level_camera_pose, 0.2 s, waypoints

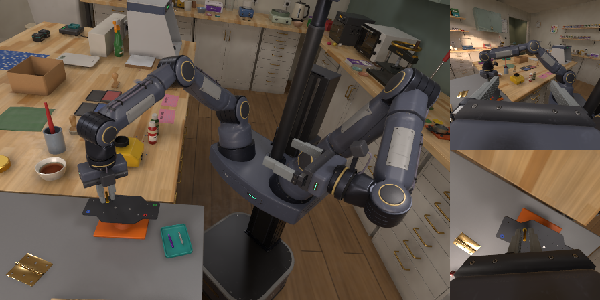R -245 616 565, 0 100 0, 81 0 58, 15. L 185 361 512, -74 7 67, 67 3 74, 110. Camera 702, 8 59 81, 99 -14 0
R439654391500600500581500558015 L546590378426507567567503574110

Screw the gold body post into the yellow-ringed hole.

R438654391500600500543500590015
